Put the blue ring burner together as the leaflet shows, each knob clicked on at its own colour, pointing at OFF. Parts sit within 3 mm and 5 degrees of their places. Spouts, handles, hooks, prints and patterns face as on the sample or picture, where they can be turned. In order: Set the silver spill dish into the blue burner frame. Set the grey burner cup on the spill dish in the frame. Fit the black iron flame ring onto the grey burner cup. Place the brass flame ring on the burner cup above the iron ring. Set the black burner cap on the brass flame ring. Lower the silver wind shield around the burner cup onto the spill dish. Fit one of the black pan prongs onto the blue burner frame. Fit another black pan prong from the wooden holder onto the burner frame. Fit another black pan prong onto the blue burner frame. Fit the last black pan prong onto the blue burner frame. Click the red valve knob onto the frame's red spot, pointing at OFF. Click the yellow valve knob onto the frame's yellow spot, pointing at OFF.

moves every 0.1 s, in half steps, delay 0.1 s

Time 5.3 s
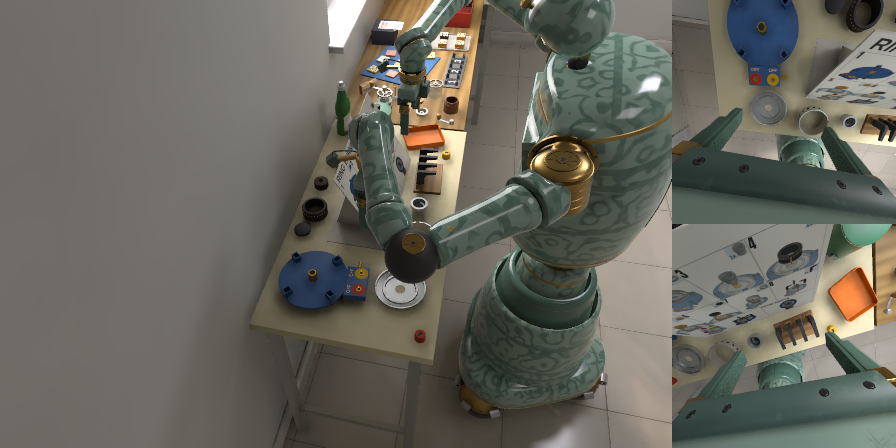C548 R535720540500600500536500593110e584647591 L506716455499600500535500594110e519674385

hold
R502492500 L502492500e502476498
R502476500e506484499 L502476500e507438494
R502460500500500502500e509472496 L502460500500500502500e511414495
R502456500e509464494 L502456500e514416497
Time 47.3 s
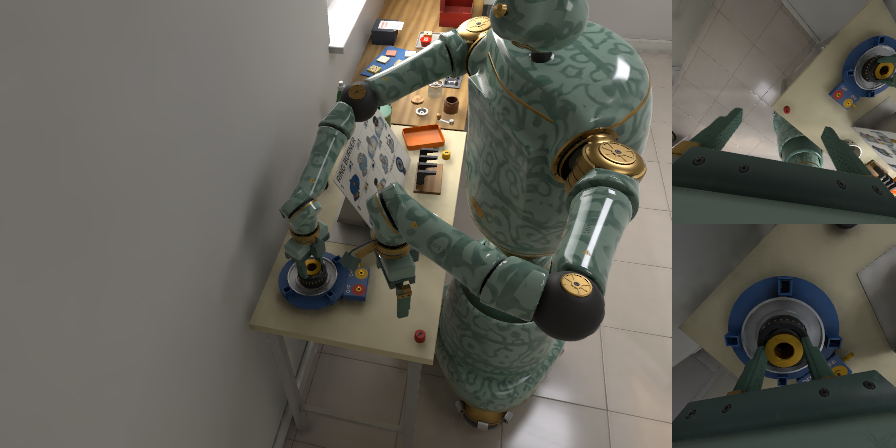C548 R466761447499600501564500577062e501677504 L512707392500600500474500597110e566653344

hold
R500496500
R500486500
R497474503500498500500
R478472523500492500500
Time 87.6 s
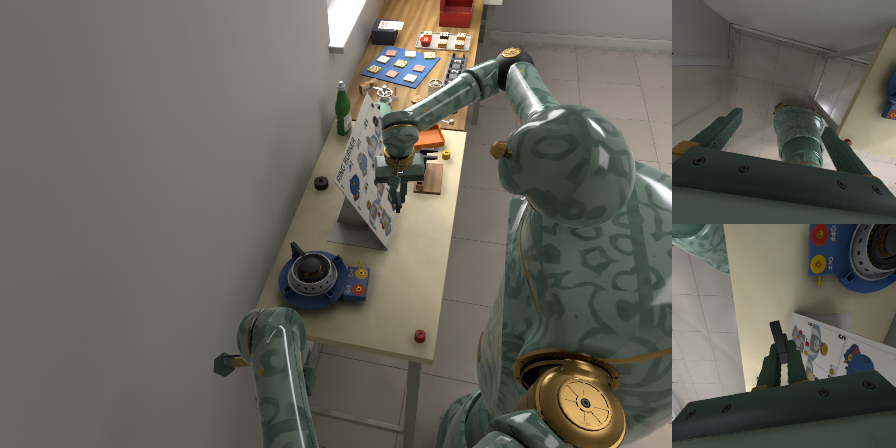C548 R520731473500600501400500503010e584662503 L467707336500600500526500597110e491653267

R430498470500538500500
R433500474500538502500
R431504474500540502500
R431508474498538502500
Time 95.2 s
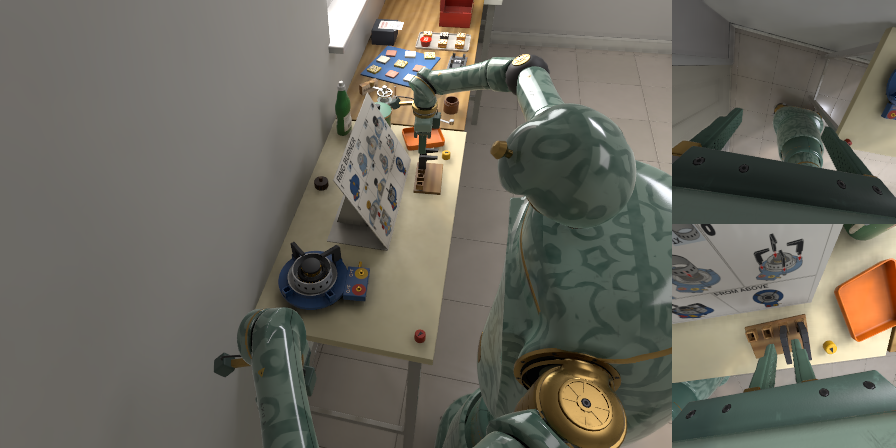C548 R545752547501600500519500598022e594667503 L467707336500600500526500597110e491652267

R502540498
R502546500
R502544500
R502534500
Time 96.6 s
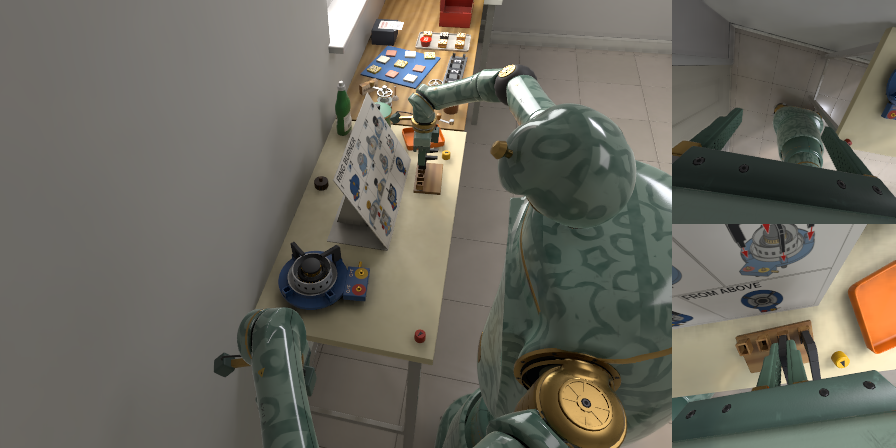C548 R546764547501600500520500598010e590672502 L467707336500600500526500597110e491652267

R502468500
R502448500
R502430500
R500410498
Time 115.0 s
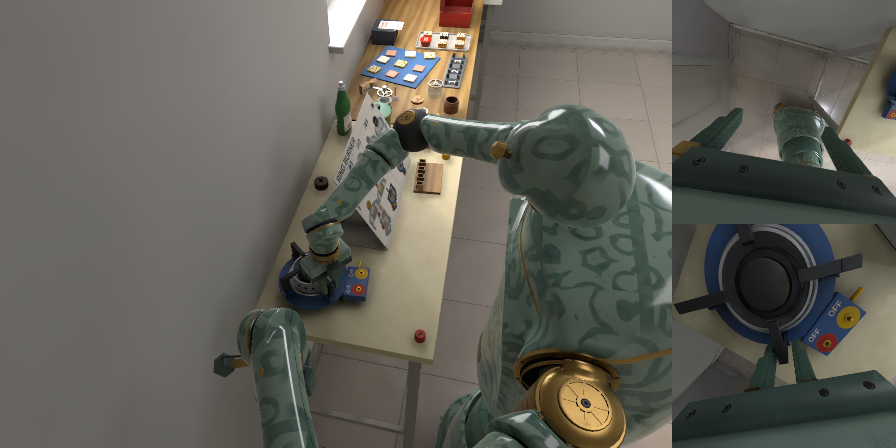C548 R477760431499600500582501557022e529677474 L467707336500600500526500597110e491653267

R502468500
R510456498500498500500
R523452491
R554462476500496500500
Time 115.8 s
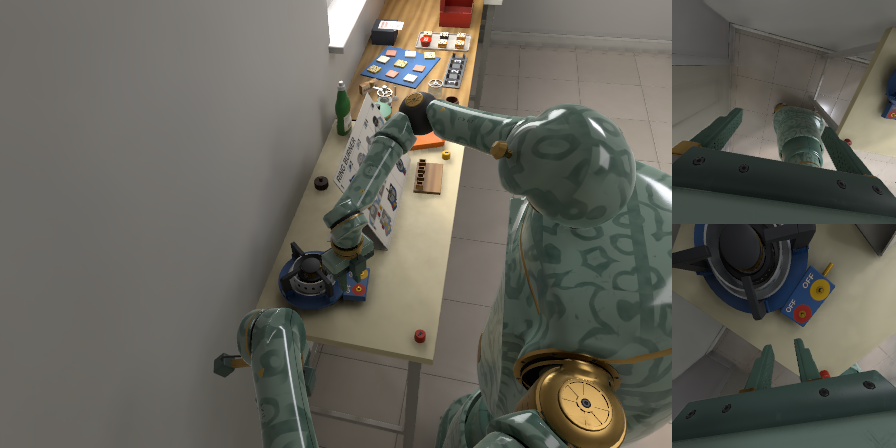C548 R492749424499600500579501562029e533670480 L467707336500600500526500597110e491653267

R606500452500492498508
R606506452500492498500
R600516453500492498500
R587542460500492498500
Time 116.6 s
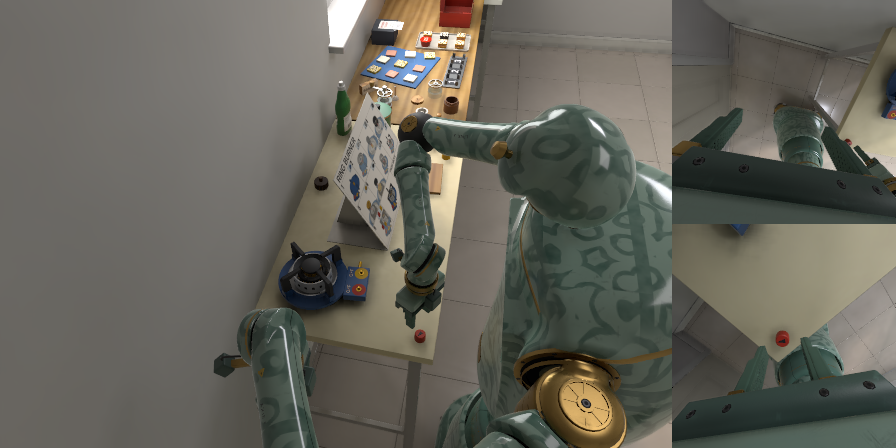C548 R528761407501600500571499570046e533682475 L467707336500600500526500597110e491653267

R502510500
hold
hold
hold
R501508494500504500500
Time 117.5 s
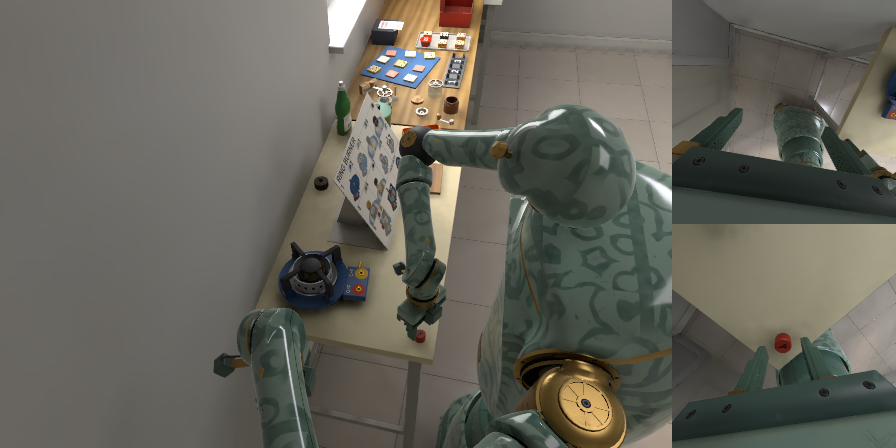C548 R529770405501600500574499567046e533688473 L467707336500600500526500597110e491652267

R500528498
R500516500
hold
hold
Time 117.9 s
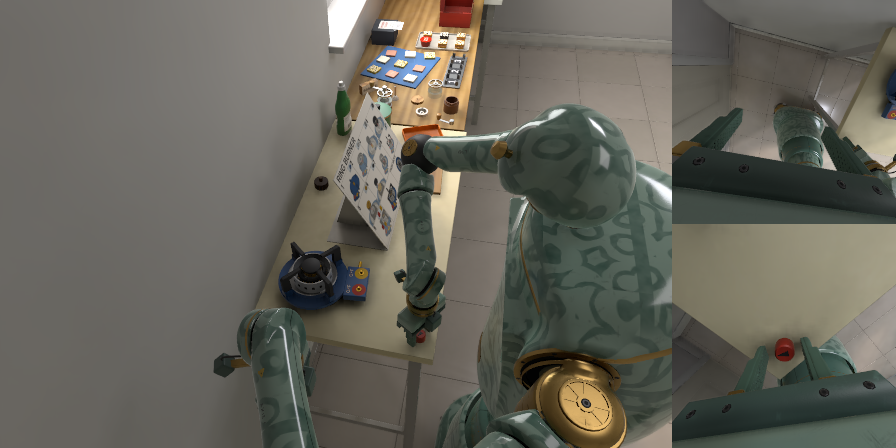C548 R529775404500600500575500567046e534692471 L467707336500600500526500597110e491652267

R502498500500500500460
R502498500500500500460
R502500500500500500466
R500500500
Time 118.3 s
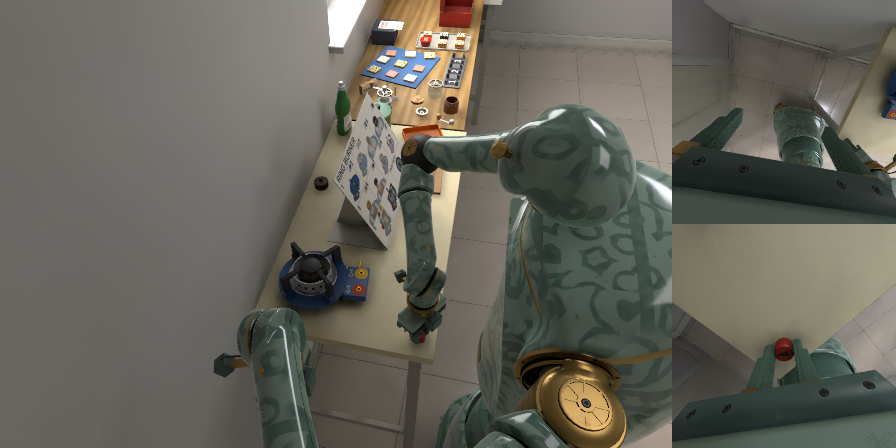C548 R529775404500600500575500567025e534692471 L467707336500600500526500597110e491652267

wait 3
R500484500
R500466500
R500438500
R500418500500504500500
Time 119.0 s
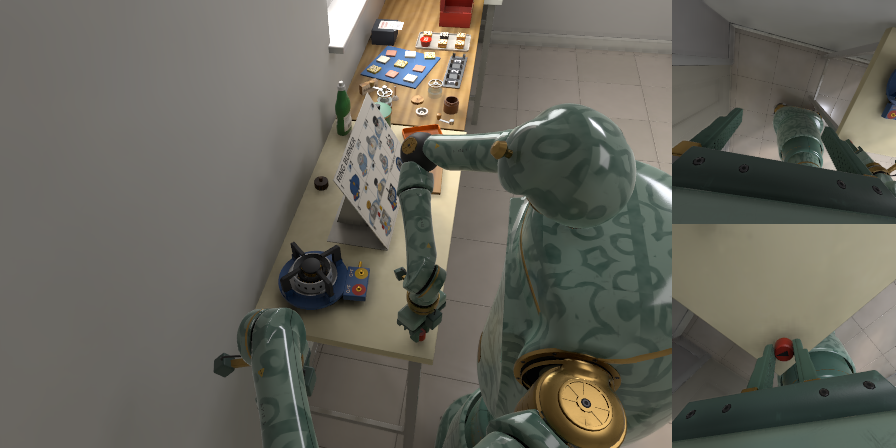C548 R529771404500600500575500567025e533688472 L467707336500600500526500597110e491652267

R493410506500516500500
R483416516500530498500
R464436531500536498500
R446458545500538500500
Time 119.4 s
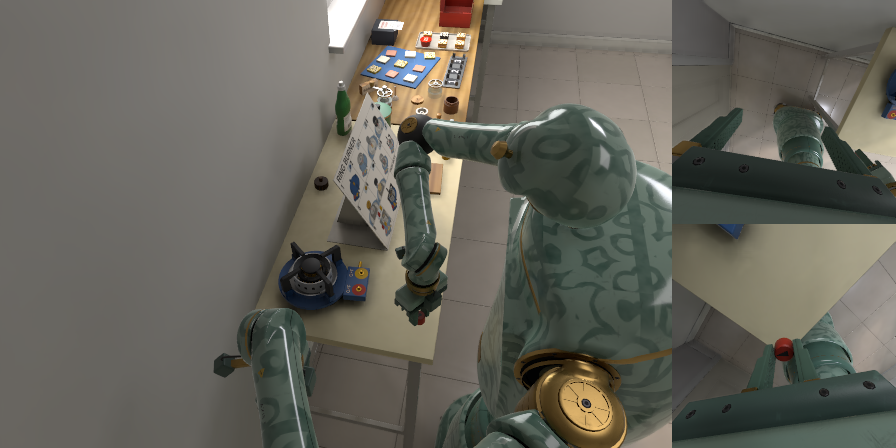C548 R526753407501600500583500555025e534678478 L467707336500600500526500597110e491652267

R436480555500540500500
R433494560500540500500
R433500560500538502500
R431500558500538502500
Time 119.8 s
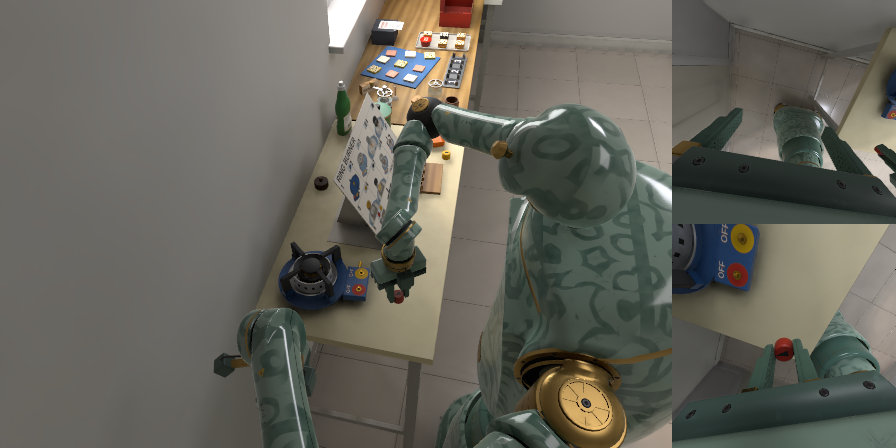C548 R515749417501600499595499533025e539676483 L467707336500600500526500597110e491652267

R431502558502538500500
R434508555502538500500
R443528547500538502500
R455548539500536502500
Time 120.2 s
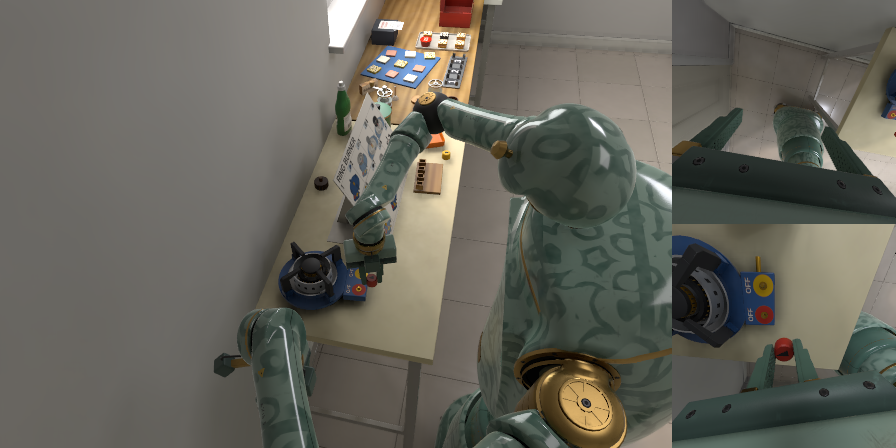C548 R501750429501600500600499505025e542675486 L467707336500600500526500597110e491652267

R476548522500526502500
R490540508500518502500
R500522502500510502500
R500508500
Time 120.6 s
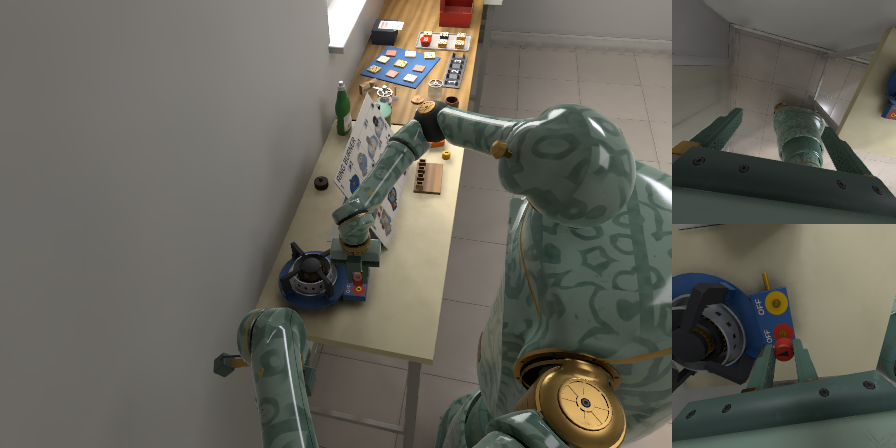C548 R494760435500600499599500483025e542681484 L467707336500600500526500597110e491652267

hold
hold
hold
R505506503
R506516507500498500500
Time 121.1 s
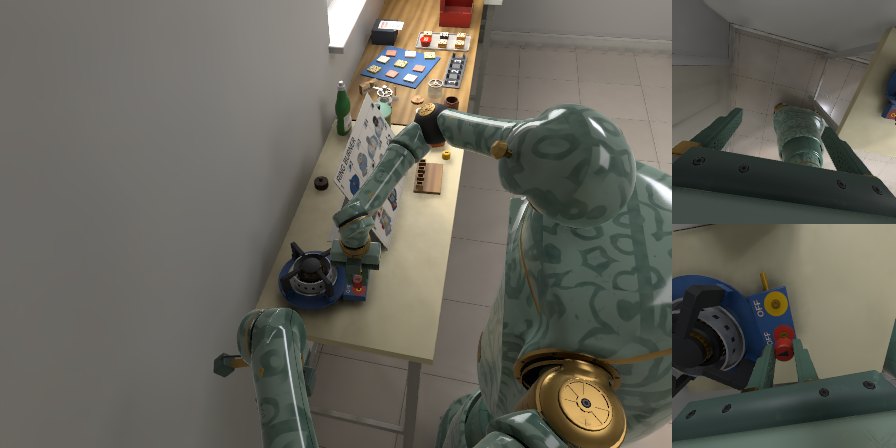C548 R494760435500600500598500483025e542681484 L467707336500600500526500597110e491652267

R504522507
R501524504
R500522500
R500520500
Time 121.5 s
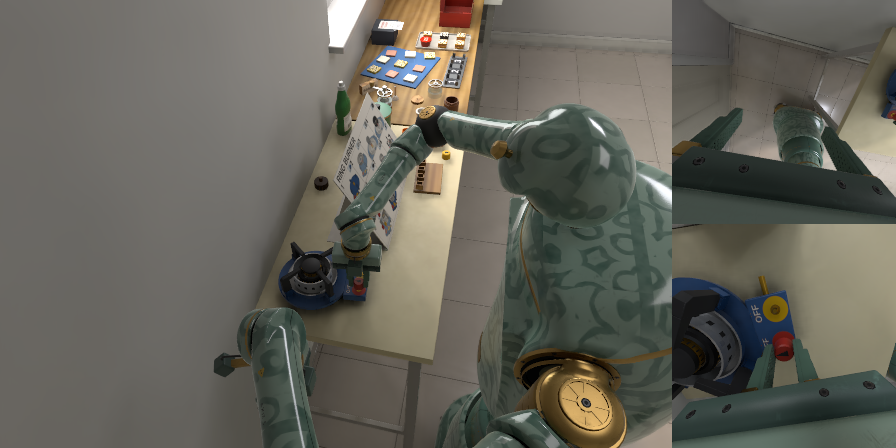C548 R495765436500600500599500484025e543684484 L467707336500600500526500597110e491652267

R502518500
R502516500
R502522500
R502530500
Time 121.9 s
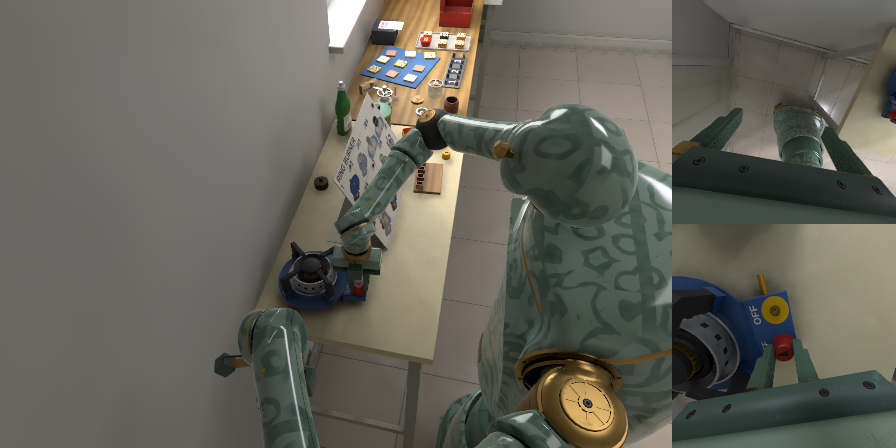C548 R494767436500600500599500483025e543685483 L468707336499600500526500597110e491652267

R502534502
R502540502
hold
R502540502
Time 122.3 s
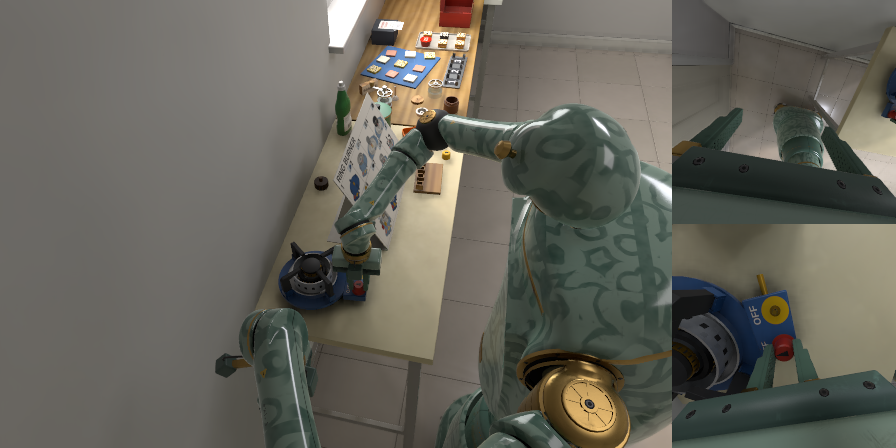C548 R494767436500600500599500483026e542685483 L468707336499600500526500597110e491652267

hold
R497502503 L495502503
hold
hold
hold
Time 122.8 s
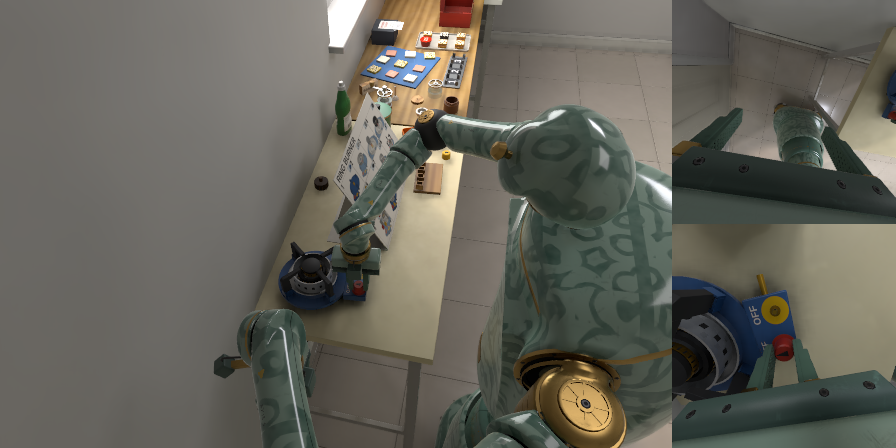C548 R494767436501600500599499483026e542685483 L467708336500600500526500597110e491653267

hold
R495500505
R495496507500498502500 L500500500
hold
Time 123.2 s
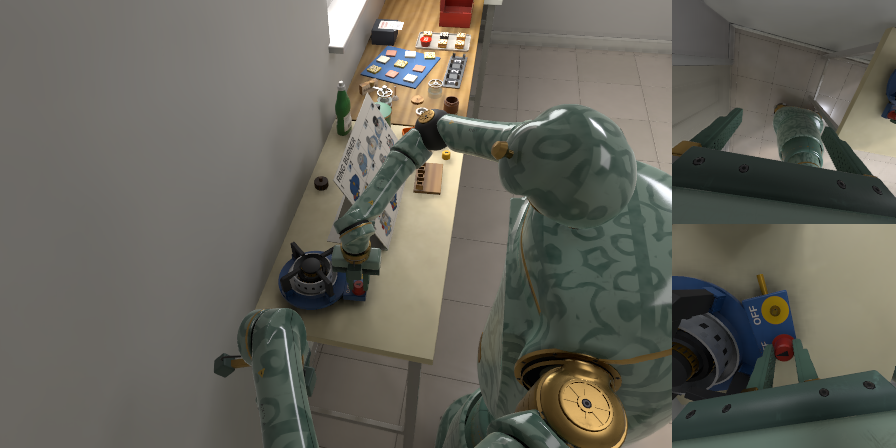C548 R494767436501600499599499484026e542685483 L467707336500600500526500597110e491653267

hold
R495496507
hold
R495496507502498502512
hold
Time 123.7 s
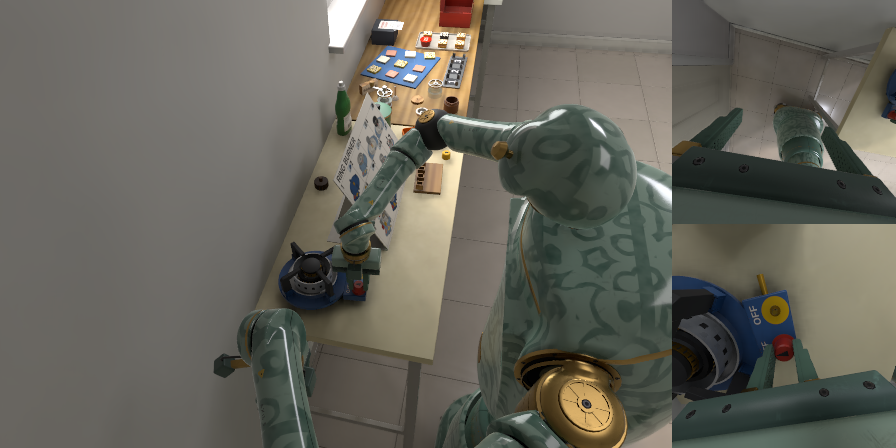C548 R494767436500600500599500484037e543684483 L467707336500600500526500597110e491653267

hold
hold
R502496500
R500486500
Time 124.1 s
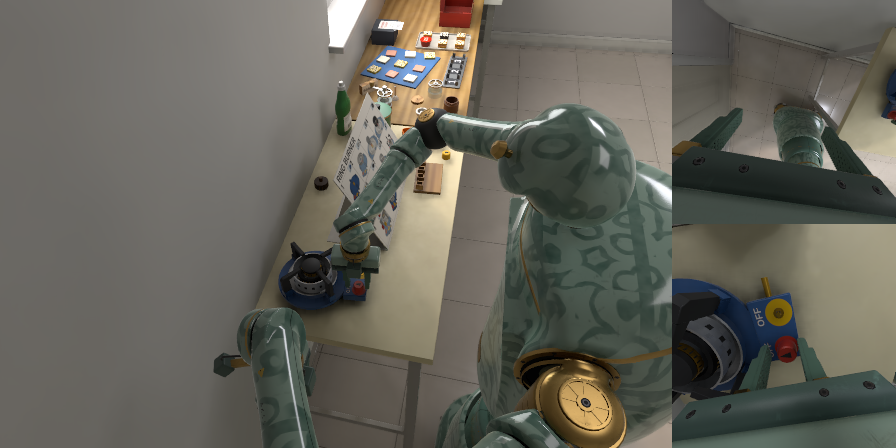C548 R494766437500600500599500485038e543684484 L467707336500600500526500597110e491653267

R500470500
R500448500
R502428500
R503410503
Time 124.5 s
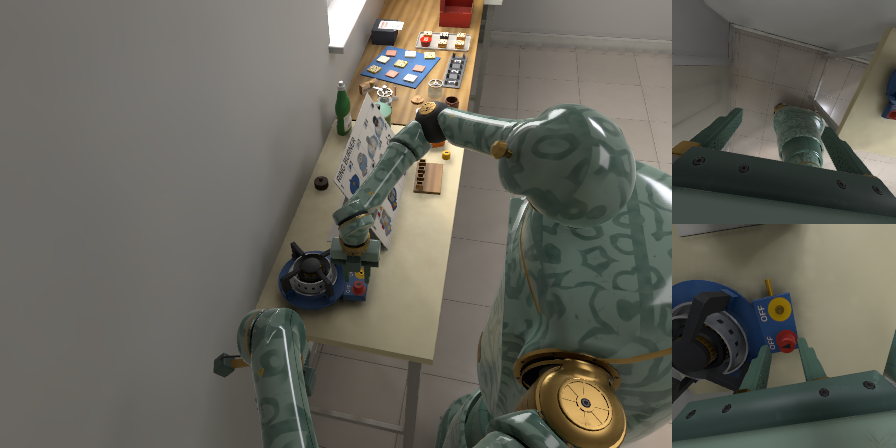C548 R494756437499600500599501485038e543678486 L467707336500600500526500597110e491653267

R509402514
R525416540502502500500
R539436567504502499500
R548460586505502497500
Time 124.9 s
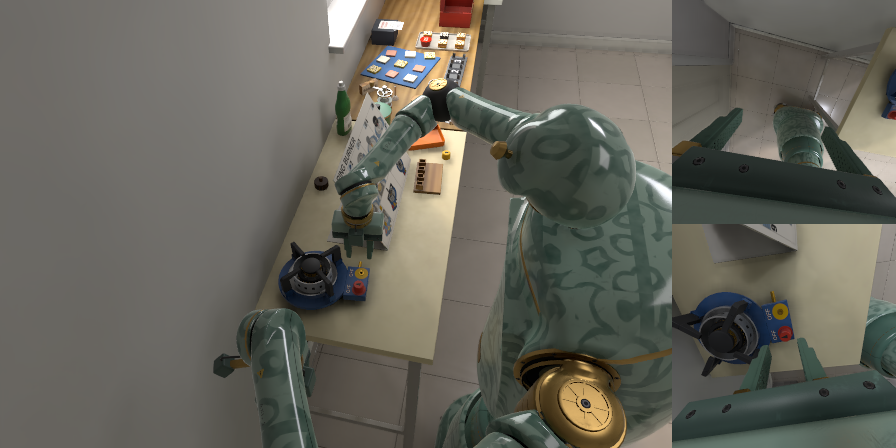C548 R498739445499600502599501484038e550668493 L467707336500600500526500597110e491653267

R552476595505500497500
R554488597
R554494597504502499500
R554496597506502499500
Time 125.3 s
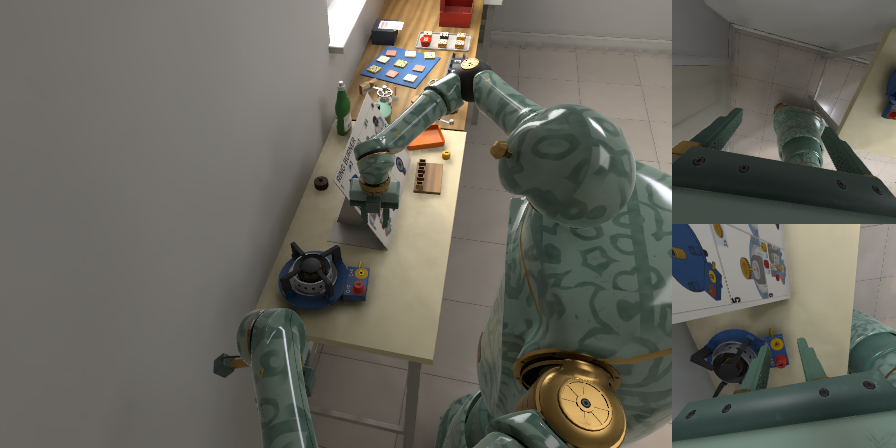C548 R508735462500600504599500484038e564664499 L467707336500600500526500597110e491653267

R555498599506500499503
R554500597506500499500
R554500597506502499500
R552500597506502499500
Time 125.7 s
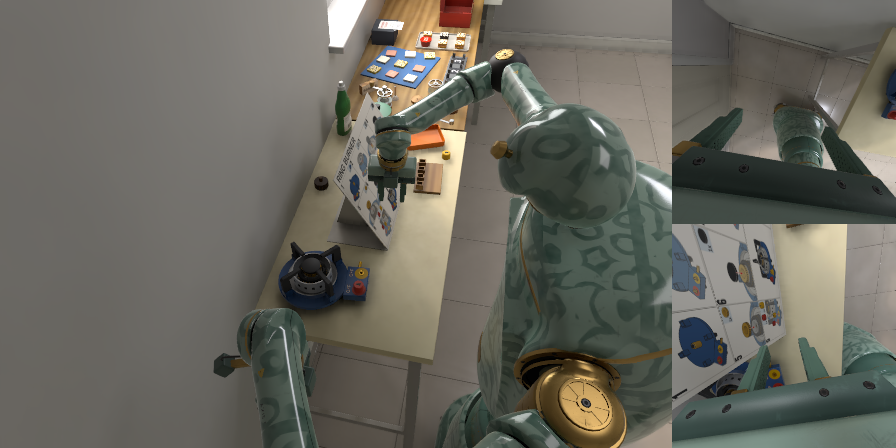C548 R521735485501600508599501483041e588662503 L467707336500600500526500597110e491653267

R552500597506502499500
R554500597506500499500
R554498597506500499503
R555498599506502499500
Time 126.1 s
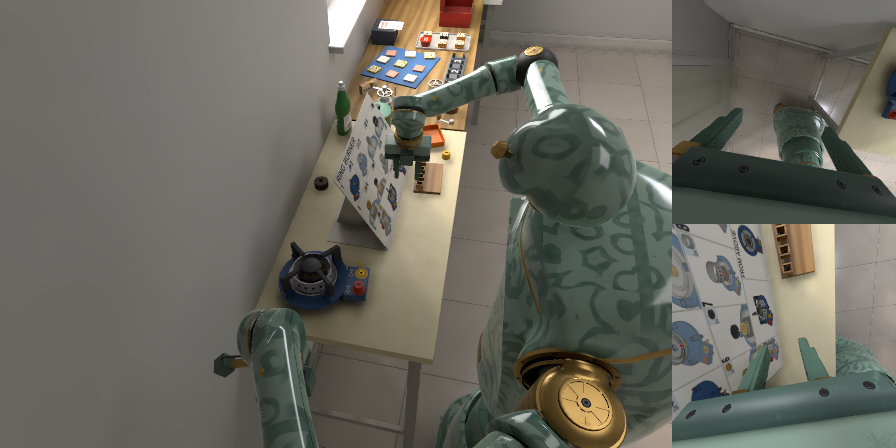C548 R532735506501599511598501482043e602661502 L467707336500600500526500597110e491653267

R552500597506502499500
R552500595
R552500595506500499500
R552498597506502499500
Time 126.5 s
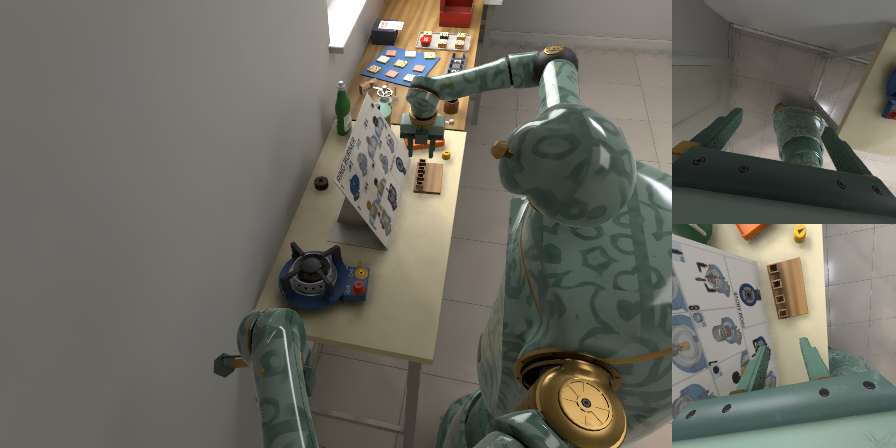C548 R542735524502599514598500482044e608661501 L467707336500600500526500597110e491653267

R552500597506502499503e517504494 Le500500502
R552506597506500499500
R551514593506500499500
R551528591506502499500
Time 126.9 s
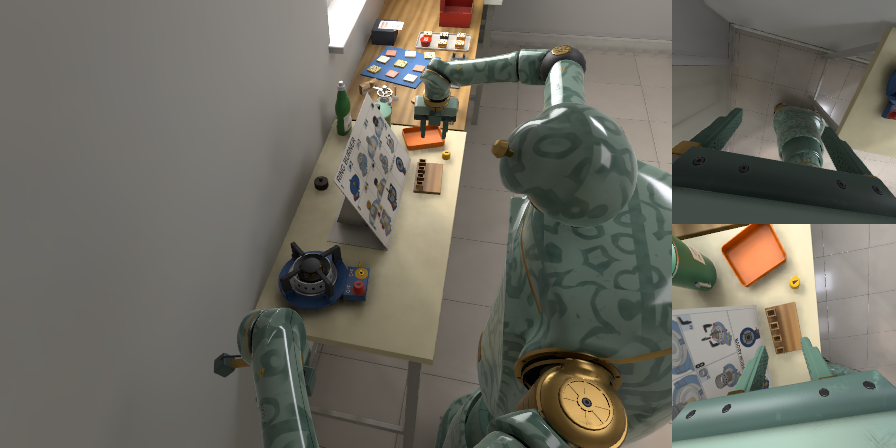C548 R553736544503598517598500481047e612661500 L467707336500600500526500597110e491653267

R546540586
R540558577504500499500
R535574566506500499500
R525588548506502499500
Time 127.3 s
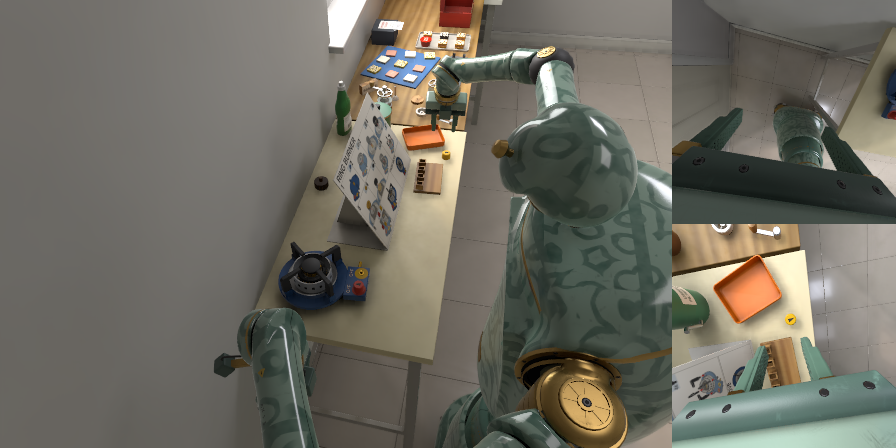C548 R564748563504598520598500480047e603663502 L467707336500600500526500597110e491653267

R515588530506502501500
R507574515
R503552505504500499500
R500528500
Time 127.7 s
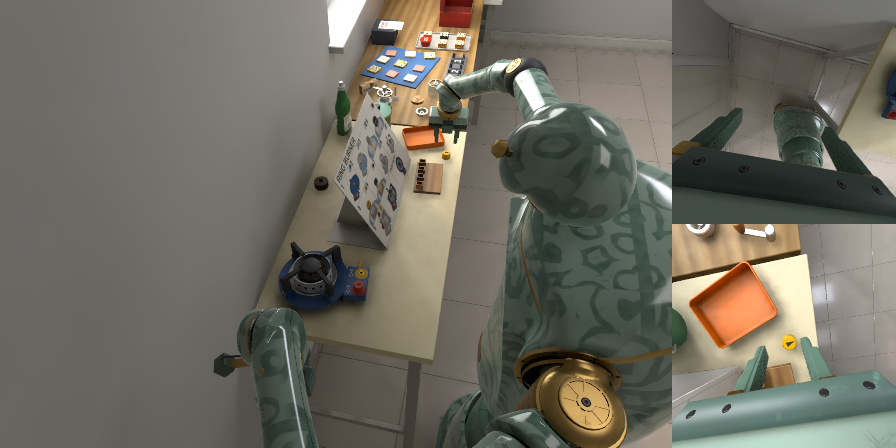C548 R567763568505597523598500480047e594667503 L467707336500600500526500597110e491653267

hold
R500502498
hold
hold
R503510495
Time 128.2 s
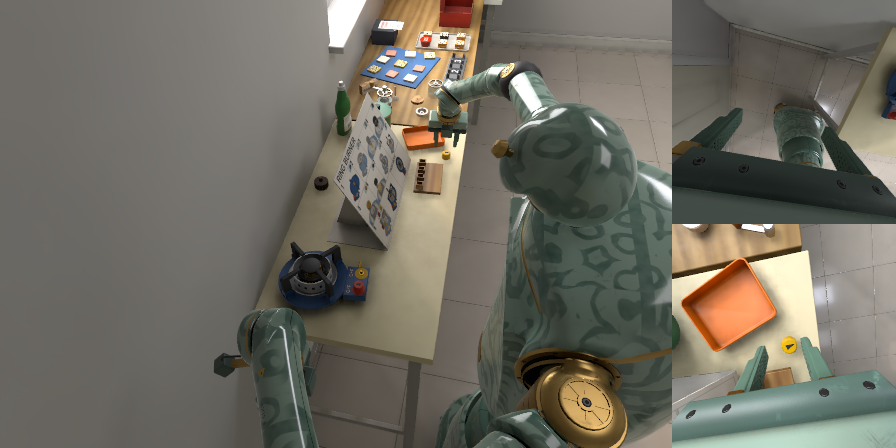C548 R566765568505597524598500480047e592669502 L467707336500600500526500597110e491653267

R505520493
R507530492
R507536492500502500500
R503534495
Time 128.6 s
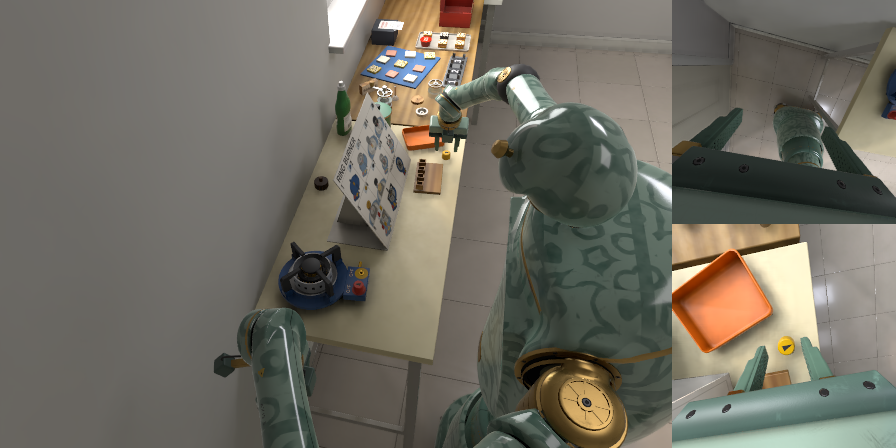C548 R567770567505597524598500480047e591671502 L467707336500600500526500597110e491653267

R500526498
R500514500
hold
hold
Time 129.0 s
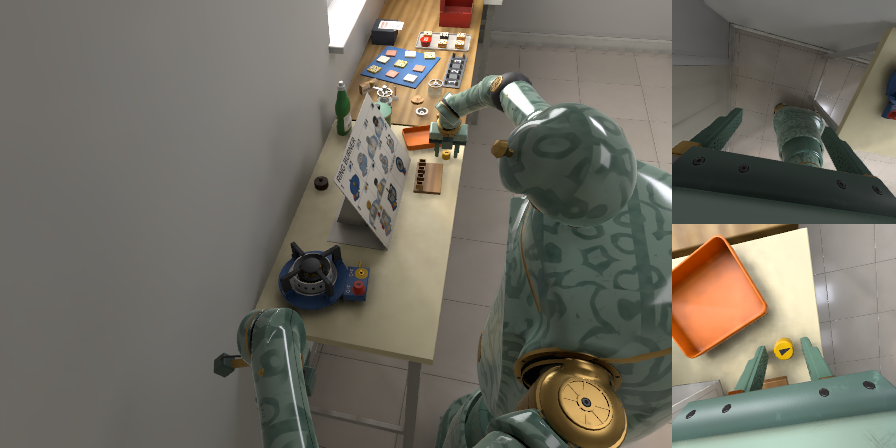C548 R568775566505597524598500479047e588676501 L467707336500600500526500597110e491653267

R500498500500500500460
R500500500500500500460
R500500498500500500463
hold
